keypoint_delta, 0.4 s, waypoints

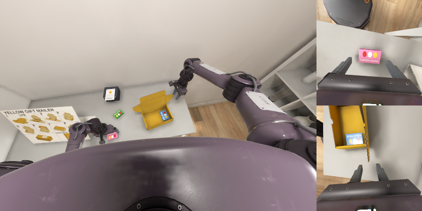R 137 695 448, -18 98 -10, -36 2 93, 40. L -352 781 172, 1 100 0, -96 0 -28, 104. Base. Camera 841, 0 89 46, 100 0 0

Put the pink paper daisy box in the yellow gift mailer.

R500500500 L500539497498499501499501499 B500500500
